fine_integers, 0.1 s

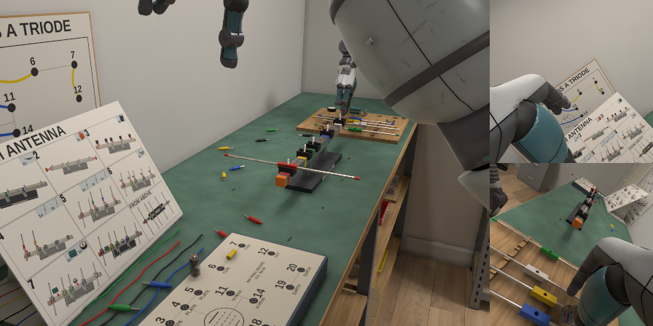R 697 -592 68, 0 6 -100, 0 100 6, 6, tips 21 39 153, 24 77 155, 8 54 93. L 625 548 452, 42 -7 -91, -89 16 -42, 119, tips 21 14 152, 30 -130 154, 6 -130 154. Base. Camera 286 1056 498, 42 -83 -37, -89 -45 0
69702,-59188,6783,41,-31365,-893,634,2133,3875,15282,2361,7678,15476,841,5421,9289,62509,54785,45205,-18166,21587,-4757,11900,2138,1355,15193,2992,-12960,15360,581,-13011,15448,0,0,0

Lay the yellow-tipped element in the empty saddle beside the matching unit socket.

69582,-59089,4794,22,-31383,-894,451,2167,4025,15233,2368,7506,15470,841,5473,9326,62524,54756,45222,-18163,21585,-4758,11900,2136,1349,15194,2995,-12957,15361,581,-13008,15449,-1,3,-1
